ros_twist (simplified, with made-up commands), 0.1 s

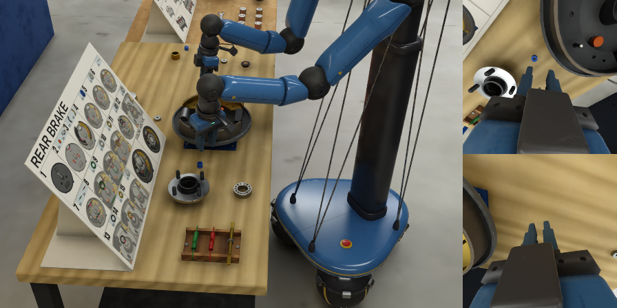R 501 -252 920, 14 -1 -99, -9 -100 0, 17. L 655 107 954, 2 -17 -99, -99 -16 1, 30. Base. Camera 1182 1395 2038, -33 -70 -63, -90 44 -1

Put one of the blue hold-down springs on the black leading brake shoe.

right_twist: {linear: {x: 0.000, y: 0.000, z: 0.000}, angular: {x: 0.00, y: 0.00, z: 0.00}}
right_gripper: {position: 0.017}
left_twist: {linear: {x: 0.048, y: -0.038, z: -0.038}, angular: {x: -0.04, y: 0.01, z: -0.44}}
left_gripper: {position: 0.030}
cmd_vel: {linear: {x: 0.000, y: 0.000}, angular: {z: 0.00}}
